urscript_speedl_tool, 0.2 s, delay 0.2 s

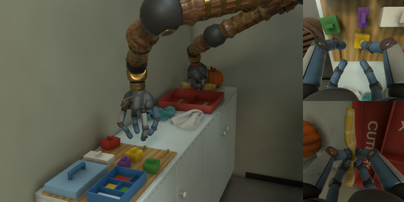R 293 551 2089, 20 88 42, -91 33 -26, 6, tips 0 -14 178, 13 1 180, -1 12 180, -16 -3 176. L -65 503 1218, 0 100 0, -94 0 -33, 59, tips 0 39 179, 39 0 179, 0 -39 179, -39 0 179. Base. Camera 1391, -1 29 96, 100 4 0

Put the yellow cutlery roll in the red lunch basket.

speedl(in_tool([0.002, -0.002, -0.003, 0.00, 0.00, 0.00]), a=5) # right
rq_move(255) # right
set_thumb([0.000, -0.009, 0.010]) # right
set_index([0.019, 0.000, 0.015]) # right
set_middle([0.000, 0.019, 0.014]) # right
set_ring([-0.017, 0.004, 0.005]) # right
speedl(in_tool([0.000, 0.000, 0.000, 0.00, 0.00, 0.00]), a=5) # left
rq_move(178) # left
set_thumb([0.000, 0.000, 0.000]) # left
set_index([0.000, 0.000, 0.000]) # left
set_middle([0.000, 0.000, 0.000]) # left
set_ring([0.000, 0.000, 0.000]) # left
set_base([0.000, 0.000, 0.00])
